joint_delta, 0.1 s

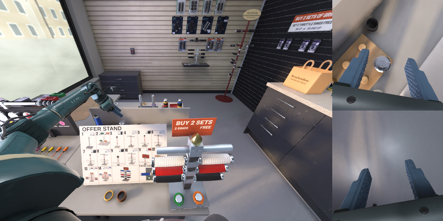R joints 106 65 -111 68 -99 70 47, 558 -568 284, 30 -27 -92, -67 -74 0, 51. L joints 50 67 -38 63 -86 77 -52, 532 523 222, 38 -32 -87, -62 -78 1, 55. Torso joints 459. Base. Head 22 34. Camera 111 34 626, 77 31 -56, 38 -93 0

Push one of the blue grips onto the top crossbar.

L504481472489453497524500 B500500500
